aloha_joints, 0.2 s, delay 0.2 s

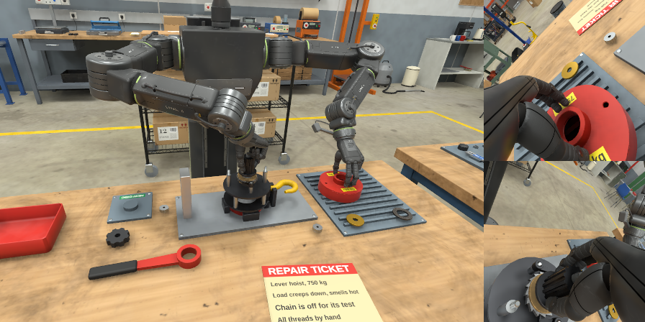R joints 89 24 -96 85 125 -70 -76, 462 -1 143, 1 1 -100, -62 79 1, 27, tips 13 19 104, 20 58 105, 5 58 105, -9 36 47, -18 34 43. L joints 101 77 -129 126 36 -49 74, 450 303 65, 0 0 -100, -100 0 0, 57, tips 13 -5 105, 20 -75 106, 5 -75 106, -8 -34 55, -18 -33 50. Torso joints 705. Base. Camera 1068 -187 508, -84 24 -49, 25 97 4
[1.771, 1.344, -2.247, 2.205, 0.621, -0.849, 1.290, 0.71, 0.013, -0.005, 0.105, 0.020, -0.075, 0.106, 0.005, -0.075, 0.106, -0.008, -0.034, 0.055, -0.018, -0.033, 0.050, 1.547, 0.427, -1.675, 1.488, 2.188, -1.227, -1.326, 0.34, 0.013, 0.019, 0.104, 0.020, 0.058, 0.105, 0.005, 0.058, 0.105, -0.009, 0.036, 0.047, -0.018, 0.034, 0.043, 0.705, 0.000, 0.000, 0.000]

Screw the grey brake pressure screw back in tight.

[1.771, 1.344, -2.247, 2.206, 0.621, -0.850, 1.289, 0.74, 0.013, -0.003, 0.105, 0.020, -0.075, 0.106, 0.005, -0.075, 0.106, -0.008, -0.034, 0.055, -0.018, -0.033, 0.050, 1.553, 0.454, -1.684, 1.530, 2.170, -1.165, -1.228, 0.15, 0.015, 0.040, 0.098, 0.018, 0.047, 0.102, 0.005, 0.047, 0.101, -0.009, 0.035, 0.047, -0.018, 0.035, 0.043, 0.705, 0.000, 0.000, 0.000]
